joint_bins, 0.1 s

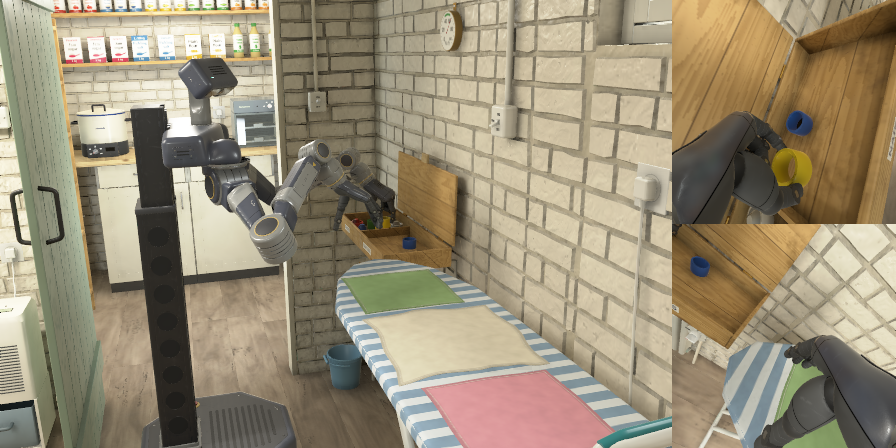R joints 70 76 -60 123 66 -96 41, 423 -265 177, 0 0 -100, 100 0 0, 96, tips 15 -12 123, 21 106 124, 4 106 125, -13 107 122, -28 104 102. L joints 17 56 -43 80 37 -82 -11, 615 90 87, 11 13 -99, -77 64 0, 26, tips 15 -18 124, 15 -74 125, 7 -45 63, -10 -42 56, -22 -42 51. Torso joints 499. Base. Camera -20 -1925 651, 22 94 -26, 97 -23 -3

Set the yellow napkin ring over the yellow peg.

128 128 128 128 128 128 128 255 128 128 128 128 128 128 128 128 128 128 128 128 128 128 128 134 128 130 127 132 128 120 29 128 128 128 128 128 128 128 128 128 128 127 127 128 128 128 128 128 128 128
